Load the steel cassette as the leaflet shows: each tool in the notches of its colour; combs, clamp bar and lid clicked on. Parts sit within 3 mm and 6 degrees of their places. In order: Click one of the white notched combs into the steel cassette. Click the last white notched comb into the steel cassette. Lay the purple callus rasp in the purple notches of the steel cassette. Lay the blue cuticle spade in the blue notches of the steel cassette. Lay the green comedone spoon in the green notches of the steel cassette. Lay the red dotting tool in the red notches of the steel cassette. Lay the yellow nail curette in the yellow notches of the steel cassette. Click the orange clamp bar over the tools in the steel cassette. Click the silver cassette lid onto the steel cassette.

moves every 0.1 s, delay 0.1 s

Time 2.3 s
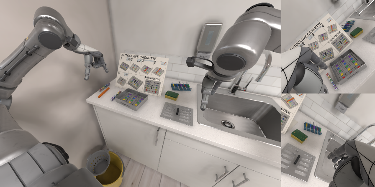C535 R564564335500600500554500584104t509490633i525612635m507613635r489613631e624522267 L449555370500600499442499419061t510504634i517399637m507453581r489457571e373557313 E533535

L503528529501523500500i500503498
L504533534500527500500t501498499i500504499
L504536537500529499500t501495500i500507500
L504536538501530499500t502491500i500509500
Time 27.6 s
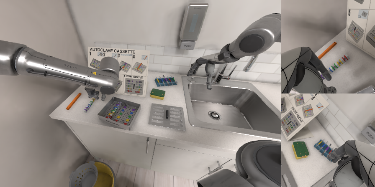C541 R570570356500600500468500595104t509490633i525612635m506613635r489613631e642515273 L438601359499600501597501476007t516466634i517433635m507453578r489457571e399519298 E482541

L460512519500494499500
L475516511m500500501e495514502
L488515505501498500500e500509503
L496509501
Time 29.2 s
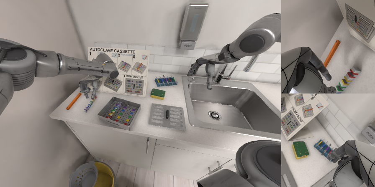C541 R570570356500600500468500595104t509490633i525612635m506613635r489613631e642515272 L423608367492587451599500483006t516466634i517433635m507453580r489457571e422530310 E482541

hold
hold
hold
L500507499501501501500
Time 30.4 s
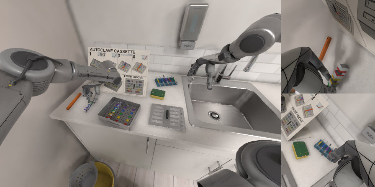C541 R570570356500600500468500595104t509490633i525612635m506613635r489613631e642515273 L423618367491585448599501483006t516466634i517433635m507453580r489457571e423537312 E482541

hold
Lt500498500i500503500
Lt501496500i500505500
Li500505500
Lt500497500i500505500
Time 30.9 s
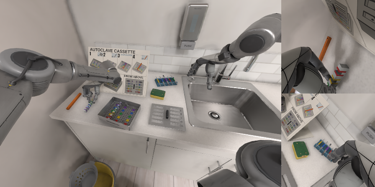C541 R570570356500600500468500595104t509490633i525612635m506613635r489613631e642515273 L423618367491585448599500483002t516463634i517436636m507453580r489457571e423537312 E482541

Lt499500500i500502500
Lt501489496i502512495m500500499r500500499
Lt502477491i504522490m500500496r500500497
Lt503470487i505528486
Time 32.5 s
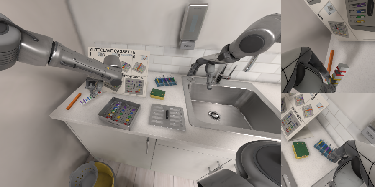C541 R570570356500600500468500595104t509490633i525612635m506613635r489613631e642515273 L434601362462585462572501431000t517461633i518439635m507452568r489454560e420512304 E482541

L520499487500532499500t503472488
L519500486500532499500t503472488
L519500486500532499500t503472487
L519500486500532500500t503472487e485492491
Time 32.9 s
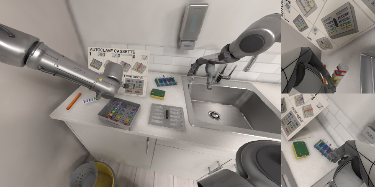C541 R570570356500600500468500595104t509490633i525612635m506613635r489613631e642515273 L442601358449585484532501405000t517461633i518439635m507451568r489454560e414507300 E482541

L518500487500532500500t503472488e485494491
L518499487499532499500t503472488e480497490
L517500486499532499500t503472488e476500489
L516499487500532499500t503472488e474503489
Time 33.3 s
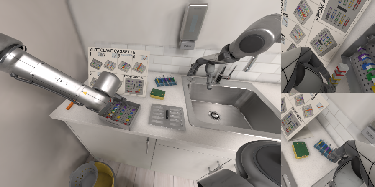C541 R570570356499600500468500595104t509490633i525612635m506613635r489613631e642515273 L450601354447584508486500401000t517461633i518439635m507451568r489454560e406505296 E482541

L516500487500533499500t503472488e473505488
L516500487500533499500t503472487e472507488
L516500487500532499500t503472487e472509487
L515500488500532499500t503472488e473510487
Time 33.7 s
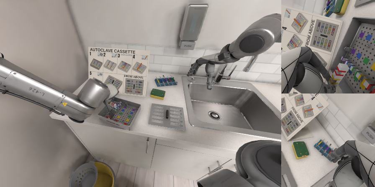C541 R570570356500600500468500595104t509490633i525612635m506613635r489613631e642515273 L458601350456584531442500418000t517461633i518439635m507451568r489454560e396506291 E482541

L515500489499532499500t503472488
L515499489499533499500t503472488
L515500489500533499500t503472488
L514500490500532499500t503472488
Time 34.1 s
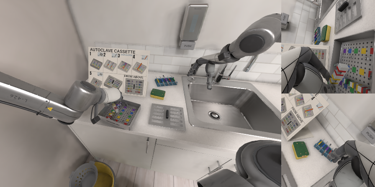C541 R570570357500600500468500595104t509490633i525612635m506613635r489613631e642515273 L466601346475584547411500454000t517461633i518439635m507451568r489454560e387510285 E482541

L514500491500532499500t503472487
L514500491499533499500t503472487
L514500491499533499500t503472488
L514500492499532499500t503472488
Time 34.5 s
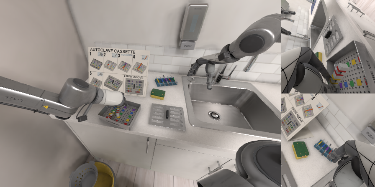C541 R570570357500600500468500595104t509490633i525612635m506613635r489613631e642515273 L474601342500585553400500499000t517461633i518439635m507451568r489454560e383512283 E482541

L512502493500529500500t503472488
L510505495500524500500t503472488
L507508497499516500500t503472488
L503511498499508499500t503472488
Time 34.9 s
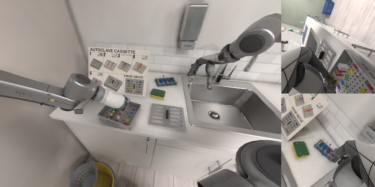C541 R570570356500600500468500595104t509490633i525612635m506613635r489613631e642515273 L480603339517585550406500534000t517461633i518439635m507451568r489454560e385513286 E482541

L500510499500503499500t503472487
L499505499500501500500t503472487e498510503
Lt503472488e500505502
Lt503472488
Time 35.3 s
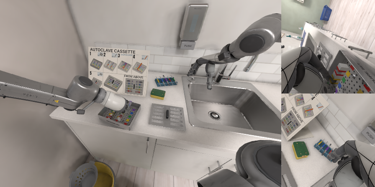C541 R570570356500600500468500595104t509490633i525612635m506613635r489613631e642515273 L480606339519585549407500537000t517461633i518439635m507451568r489454560e385517287 E482541

Lt503472488
L500502499500500499500t503472488
L499509500500500497500t503472488
L499515500500499496500t503472488
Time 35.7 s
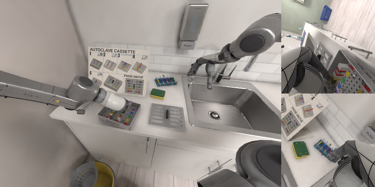C541 R570570356500600500468500595104t509490633i525612635m506613635r489613631e642515273 L480608339521585549407501537000t517461633i518439635m507451568r489454560e383520288 E482541

L498517500499499496500t504472488
L499515500500500496500t504472488
L500511499t504472488
L500508498t504472488
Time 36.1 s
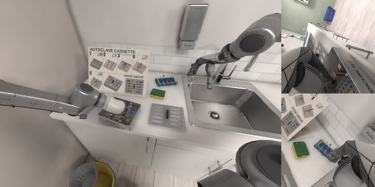C541 R570570356500600500468500595104t509490633i525612635m506613635r489613631e642515273 L480614340524584548407506536000t517461633i518439635m507451568r489454560e381530288 E482541

L500506499t504472488
L500506499t504472488
L499507499t504472488
L499508499t504472488
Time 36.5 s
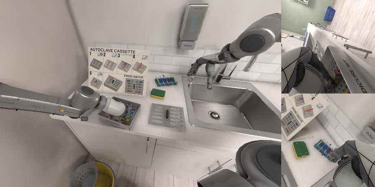C541 R570570357500600500468500595104t509490633i525612635m506613635r489613631e642515273 L480617340525584549407506536000t517461633i518439635m507451568r489454560e380532289 E482541

L500510499t504472488
L500512500t504472488
L500513500t503472488
L500513500t503472488
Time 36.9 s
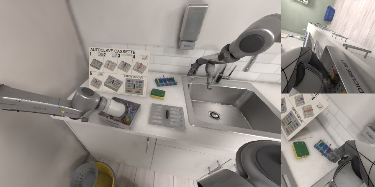C541 R570570357500600500468500595104t509490633i525612635m506613635r489613631e642515274 L480618340525583549407506536000t517461633i517439635m507451568r489454560e380534290 E482541

Lt503472488
L500507500t503472488
L500499500t503472488
L500495500t503472488
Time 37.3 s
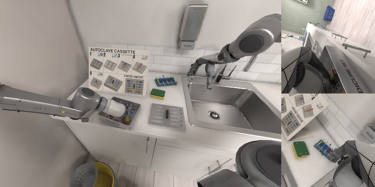C541 R570570357500600500468500595104t509490633i525612635m506613635r489613631e642515274 L480618340524584549407506536000t517461633i517439635m507451568r489454560e380533290 E482541

L500495499t503472488
Lt503472488
Lt503472487
Lt503472487
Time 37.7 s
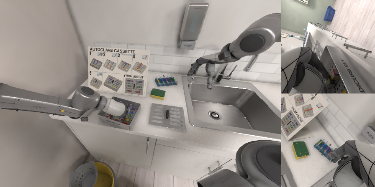C541 R570570356500600500468500595104t509490633i525612635m506613635r489613631e642515273 L481617340524584549407506536000t517461633i518439635m507451568r489454560e380532289 E482541

Lt503472487
Lt503472487
Lt503472487
Ri498500500m499490500r500496501 Lt503472488
Ri495500500m499463491r499475498 Lt503472488
Ri493500500m499442467r499439478 Lt503472487
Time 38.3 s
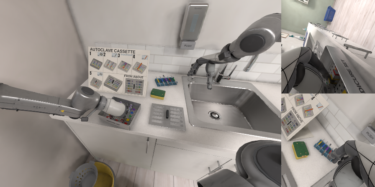C541 R570570356500600500468500595098t509490633i522612635m506597634r488604632e642515273 L481617340525584549407506536000t517461633i518439635m507451568r489454560e380532289 E482541

Ri494500499m501451451r500438450 Lt503472487
Rr502464446 Lt503472487
Rm501494483r502491465 Lt503472487
Rm500498493r501501489 Lt503472487
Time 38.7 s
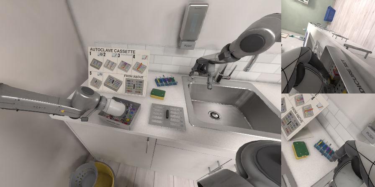C541 R570570356500600500468500595072t509490633i517608636m506548586r489543575e642515273 L481617340525584549407506536000t517461633i518439635m507451568r489454560e380532289 E482541

Rm500499494r500500496 Lt503472488
R499500500500501500500t501504501i500501500 Lt502481493i503519492
R498502504500504500500t501508501i499497500 Lt501495499i501505499
R497503506500506500500t502510501i500494500 L499497499t500501500i500499500
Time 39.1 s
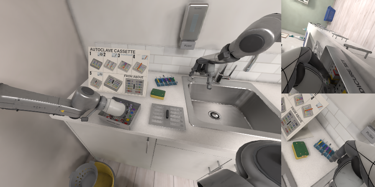C541 R570570357499600500471500596067t509494634i516607636m506547580r489543572e642515274 L481617340525584549407506536001t517462634i517439635m507451568r489454560e380532289 E482541

Rt502510500i500491500
R499500500t501509500i500491500 Lt500500499i500500499
Rt502509500i500490500 Lt500501499i500500499
R498501502499503499500t502510500i500490500 L499497498t500503500i500498500
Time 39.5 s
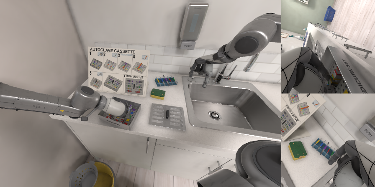C541 R570571359499600500474500597048t511507634i516594636m506547580r489543571e642516276 L481616340524584549407506536003t516463633i517437635m507451568r489454560e380532289 E482541

R495507514498511499500t502510500i500491500 L499490499
R491513528498521499500t502509500i500491500 L498479500
R489517537498527500500t502509500i500490500 L497466500i499498500m500502504r500502505
R488519540498530500500t501508500i500490499 L493459500499499501500m500503505
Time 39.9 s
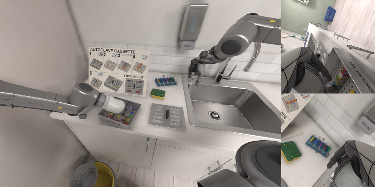C541 R567576369499600496499504600030t513519634i516582636m506547580r489543571e639523294 L480608340524584549407506536006t516466634i517435635m507452569r489454561e381525287 E482541

R488520540498532499500t501507500i500489499 L483464500496497502500m500500506r500501507
R488519540498532499500t501508500i500489500 L469473502494495503500i500499500m500500504r500501506
R488519541498532500500t502509500i500496500e463522556 L453480504491493504500t500500501r500501505
R487520541498532500500t501505500i500496500 L441482506488491505500m500500502r500501503
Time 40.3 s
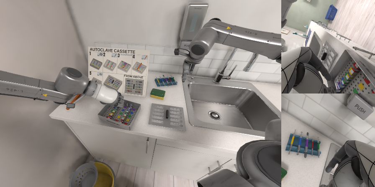C541 R562585386495600492543509590014t515529634i517570636m507547580r489543571e626534318 L468596341518588543405505529007t516466634i517433635m507454575r489456570e379509278 E482541

R488520540498531500500t501504500i500497500 L435482507487490505500m500500502
R489521540499531501500t500500499i500498500 L434481508486490505500m500500502r500500501e496482480
R489520540499532501500t501507498i501492498m500500499r500500499 L434481508486489505500m500500502e490496484
R489520540499532501500t500501500i500499500m500500501r501500500 L432482508486489504500m500500502e485508487
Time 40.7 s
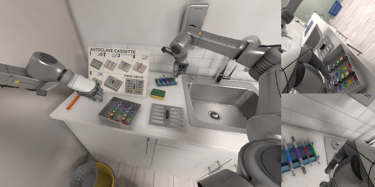C541 R557594403489599491578514561008t516533633i517567635m507547580r489543571e609541334 L441589343508596528401504514006t516466634i517432635m507454577r489457571e376502268 E482541

R489520540500531501500t500502500i500497499m500501500 L431483508485489504500m500500502e483517491
R489520536500529502500t500506499i501493498m500500498r500501498 L432483507485489504500m500500502e486520497
R491520529500524502500t499498501i499502501m500500499r499500499 L437485507486490503500m500499502e490519501
R495519521501517501500t500498501i499505501m500500501r499500501 L447487506488492502500e496515506
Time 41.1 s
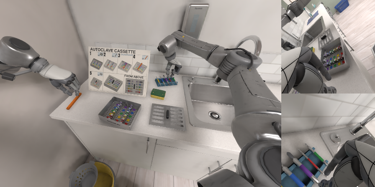C541 R553602418483598494595518525001t516537633i518561634m507547578r489544570e590548345 L413582345502600509400502499006t516466634i517433635m507454579r489457571e370508263 E482541

R498517512502510500500 L463490503491494502500
R500513504r500500501 L478494501495496502500
R501506500501502500500 L491497500498498501500
R501501499
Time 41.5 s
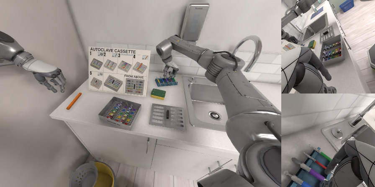C541 R552608422483598497597517516008t516534634i517567635m507547580r489543572e585551347 L402579346500600501400500492007t516466634i517433635m507453580r489457571e370510264 E482541

hold
hold
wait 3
L501500498
hold
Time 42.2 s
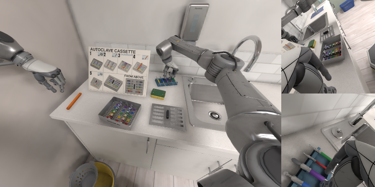C541 R552608422483598497597517516008t516534634i517567635m507547580r489543571e585551347 L402579346500600500400500492007t516466634i517433635m507453580r489457571e370510265 E482541

hold
hold
R500504498500499500500
R501509498
R501512498
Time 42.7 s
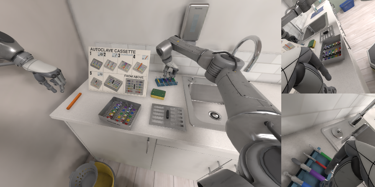C541 R552610422483598497597517517008t516534634i517567635m507547580r489543571e585552347 L402580346500600500400500492007t516466634i517433635m507453580r489457571e370510265 E482541

R501511498
R500508498
R500505498
hold
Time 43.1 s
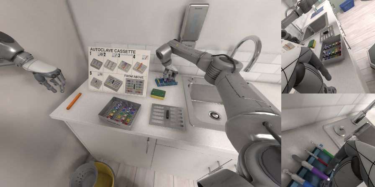C541 R552614422483598497597517517008t516534634i517567635m507547580r489543571e585554346 L402580346500600500400500492007t516466634i517433635m507453580r489457571e370510264 E482541

hold
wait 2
R500499499t500502500i500500501
Rt501505500i500497500
Ri501495500
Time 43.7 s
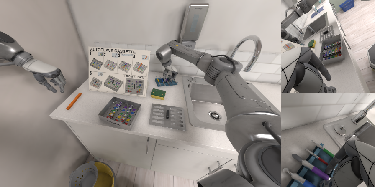C541 R552615422483598497597517517007t516535634i517567636m507547580r489543571e585554346 L402580346500600500400500492007t516466634i517433635m507453580r489457571e370510265 E482541

Rt501505500i501494500
Rt501504500
Rt500502499i500498499
Rt501506498i501494497m500500498r500500498
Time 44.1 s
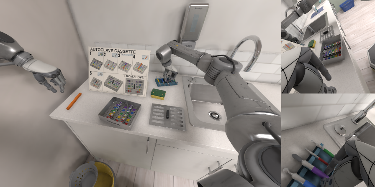C541 R552614422483598497597517517000t517539635i517563636m507547580r489543571e585554347 L402580346500600500400500492007t516466634i517433635m507453580r489457571e370510265 E482541

Rt501510497i502489496m500500496r500500497 L500499499
R500497499t501511496r500500497
R502490499t501511497m500500497r500500497
R503481498t501511496i501489496m500500497r500500497
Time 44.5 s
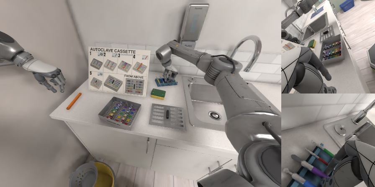C541 R552614422483598497597517517000t517540634i518562635m507547577r489543568e586553346 L402580346500600500400500492007t516466634i517433635m507453580r489457571e370510264 E482541

R502474492500499499500t501510497m500500497r500500497
R501472482500497498500t501510496m500500497r500501497
R501480467501494497500t501511497m500500497r500501497e522487492
R501491452501492496500t501511497m500500497r500501497e530479486
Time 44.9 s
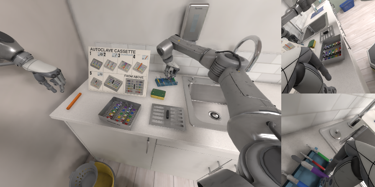C541 R553604417485599497597515520000t517539634i517562635m507548573r489544564e592548344 L402580346500600500400500492007t516466634i517433635m507453580r489457571e370510264 E482541

R499498438501490494500e531475483
R496499430500488493500t501511497m500500497r500501498e525474484
R491499428501486492500t501511496e516474487
R487499429501485492500t501511496m500501497r500501499e507473491
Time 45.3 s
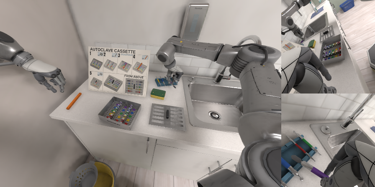C541 R553603392494600499594506535000t517539634i517562635m507548570r489545561e604536337 L402579346500600500400500492007t516466634i517433635m507453580r489457571e370510265 E482541

R480500430502484491500t501511496r500501499e493469498
R472499432503483491500t501511497e474466507
R462499438504481490500t501511497e451463516
R452500444505480490500t501511497e425461521
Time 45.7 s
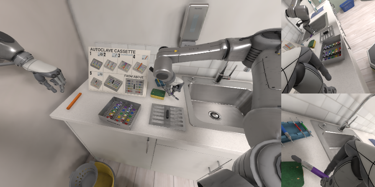C541 R544604364506600506582492556000t517539634i517562635m507549567r489546560e595523338 L402580347500600500400500492007t516466634i517433635m507453580r489457571e370510265 E482541

R442500457506479490500t501511496e402460519
R435499469507479490500t501511496e386461509
R431499483508480491500t501511496e386467496
R431499494508482493500t501511497e405484490
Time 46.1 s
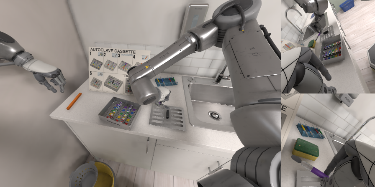C541 R520604349516597521559474576000t517540634i517562635m507549567r489546560e552507342 L402580347500600500400500492007t516466634i517433635m507453580r489457571e370510265 E482541

R433500505507484495500t501511497e427499490
R436501511507485496500t501511497
R446502514506487498500t501511496
R457504513505490499500t501511496
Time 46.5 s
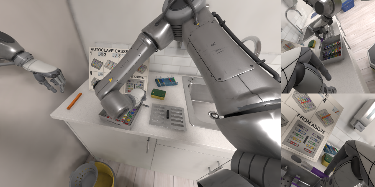C541 R493604352518592535539461584000t517539634i517562635m507549567r489546560e525508337 L403580347500600500400500492007t516466634i517433635m507453580r489457571e370510265 E482541

R474507509503494500500t501511496
R488510505t501511497
R498507502501498501500t501511497
Rt501511497
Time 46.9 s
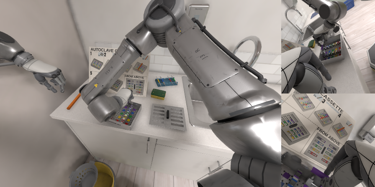C541 R482607355516591539532458585000t517539634i517562635m507549567r489546560e520511337 L403580347500600500400500492007t516466634i517433635m507453580r489457571e371510265 E482541

Rt501511496i502490497
Rt501511496
Rt501511496
Rt500510496
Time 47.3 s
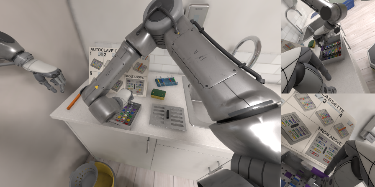C541 R482608355516590540531457585000t517540634i518562635m507549567r489546560e520511336 L403580347500600500400500492007t516466634i517433635m507453580r489457571e370510265 E482541

Rt500510497i501489496
R502499500t500510497
Rt500511497
Rt501511497
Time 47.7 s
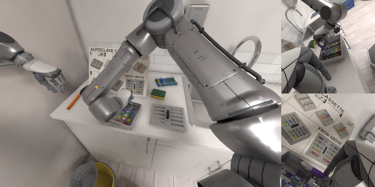C541 R482608356515590540531457585000t517539634i517562635m507549567r489546560e520511337 L403580347500600500400500492007t516466634i517433635m507453580r489457571e370510265 E482541

Rt501511496
Rt501511496
R502502499500500501500t501511496
R501505498500500502500t501511497
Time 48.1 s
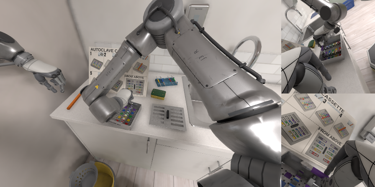C541 R482608356515590540531457585000t517539634i517562635m507549567r489546560e520511337 L403580347500600500400500492007t516466634i517433635m507453580r489457571e370510265 E482541

R501509497501500503500t501511497
R501512497501500503500t501511497
R501513497501500503500t501511496
R501511498t501511496
